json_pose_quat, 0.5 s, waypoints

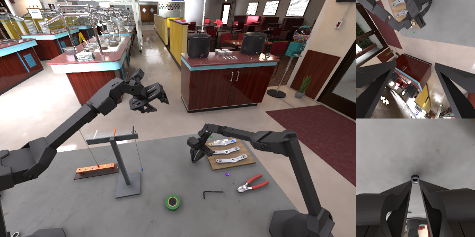R 431 -126 22, -31 40 -86, -80 -60 1, 13. L 462 30 361, 49 -56 -67, 16 81 -56, 66. Camera -73 -6 684, 80 -6 -59, -7 -100 0
{"right": {"position": [0.431, -0.126, 0.022], "rotation": [0.111, -0.863, 0.432, 0.237], "gripper": 0.013}, "left": {"position": [0.462, 0.030, 0.361], "rotation": [0.266, -0.002, 0.914, -0.305], "gripper": 0.066}}

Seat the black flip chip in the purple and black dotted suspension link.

{"right": {"position": [0.459, -0.197, 0.064], "rotation": [0.159, -0.759, 0.597, 0.208], "gripper": 0.004}, "left": {"rotation": [0.265, -0.002, 0.915, -0.304]}}
